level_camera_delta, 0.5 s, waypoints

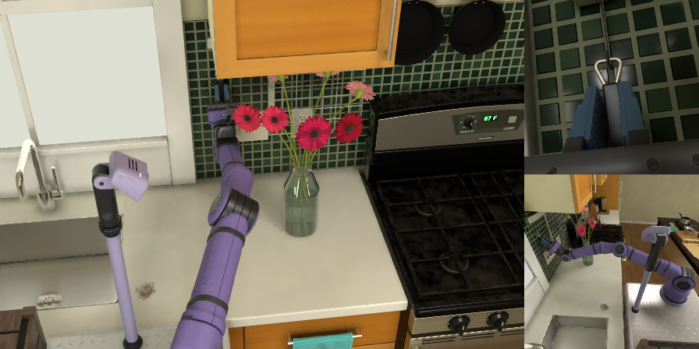R -135 1123 1860, -9 -68 73, 99 0 13, 17. Camera 1500, -1 62 79, 100 1 0

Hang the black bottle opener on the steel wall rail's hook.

R500501497499500500535
